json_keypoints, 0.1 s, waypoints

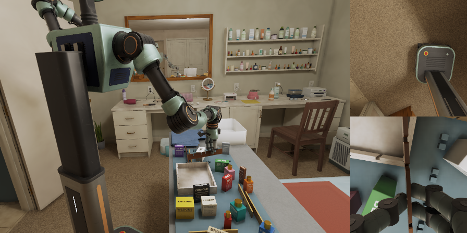R 399 -431 115, 4 1 -100, 71 70 4, 0, tips 0 -7 144, 12 7 146, -12 7 146. L 374 322 542, 0 0 -100, 0 -100 0, 126, tips 0 75 145, 12 -74 147, -12 -74 147. Base. Camera -533 -736 633, 83 48 -30, 49 -87 -3
{"right": {"points": [393.9, -432.3, 235.1, 391.6, -438.1, 114.8, 405.8, -424.0, 115.5], "thumb": [0.0, -7.2, 144.1], "index": [11.5, 7.2, 145.9], "middle": [-11.5, 7.1, 146.0]}, "left": {"points": [374.6, 322.0, 661.8, 374.3, 248.8, 541.9, 374.3, 394.9, 541.7], "thumb": [0.0, 75.1, 145.4], "index": [11.5, -74.1, 146.5], "middle": [-11.5, -74.1, 146.5]}, "base": [0.0, 0.0, 0.000]}

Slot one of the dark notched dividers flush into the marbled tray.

{"right": {"points": [342.5, -416.2, 235.3, 345.7, -420.5, 115.0, 348.1, -400.6, 116.1], "thumb": [0.0, 22.1, 123.7], "index": [11.5, -16.9, 131.8], "middle": [-11.5, -17.0, 131.9]}, "left": {"points": [374.8, 322.9, 661.6, 374.7, 249.7, 541.6, 374.7, 395.8, 541.5]}, "base": [-0.1, 0.1, 0.000]}
